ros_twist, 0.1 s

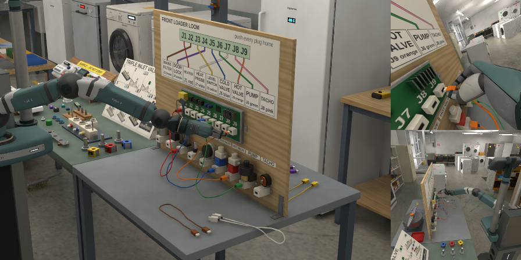R 686 622 255, 14 91 -38, 99 -13 6, 4, tips 18 34 124, 15 61 125, 7 45 62. Base. Camera 2252 -741 995, -74 58 -33, 62 78 -1

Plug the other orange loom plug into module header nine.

twist: {linear: {x: 0.001, y: 0.029, z: 0.001}, angular: {x: -0.01, y: 0.00, z: 0.03}}
gripper: {position: 0.000}
thumb: {thumb_x: 0.000, thumb_y: 0.000, thumb_z: 0.000}
index: {index_x: 0.000, index_y: 0.000, index_z: 0.000}
middle: {middle_x: 0.000, middle_y: 0.000, middle_z: 0.000}
cmd_vel: {linear: {x: 0.000, y: 0.000}, angular: {z: 0.00}}
